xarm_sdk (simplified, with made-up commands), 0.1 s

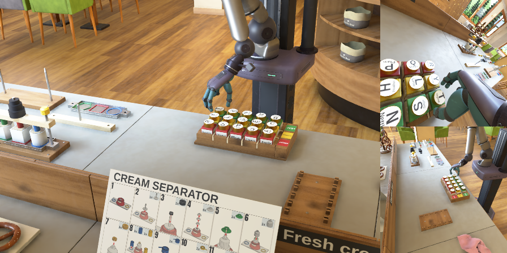R 339 -50 101, 2 1 -100, 79 -61 2, 59, tips 15 10 125, 24 83 126, 6 83 126, -10 41 60, -22 40 55. Base. Camera 1737 701 881, -74 -47 -48, -51 86 -5
arm.set_servo_cartesian([338.5, -50.0, 100.7, 179.1, -1.0, 52.6])
arm.set_gripper_position(519)
arm.move_thumb(14.7, 9.6, 124.6)
arm.move_index(24.0, 83.4, 125.9)
arm.move_middle(6.3, 83.1, 125.5)
arm.move_ring(-9.9, 41.1, 60.4)
arm.move_little(-21.9, 40.2, 54.6)
base.move(0.0, 0.0, 0.0)

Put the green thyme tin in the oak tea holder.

arm.set_servo_cartesian([338.2, -50.7, 136.2, 179.1, -1.1, 52.6])
arm.set_gripper_position(515)
arm.move_thumb(14.7, 10.6, 124.6)
arm.move_index(23.3, 83.2, 126.1)
arm.move_middle(6.2, 83.7, 125.5)
arm.move_ring(-9.9, 41.1, 64.4)
arm.move_little(-21.6, 39.5, 55.8)
base.move(-0.1, 0.0, 0.0)
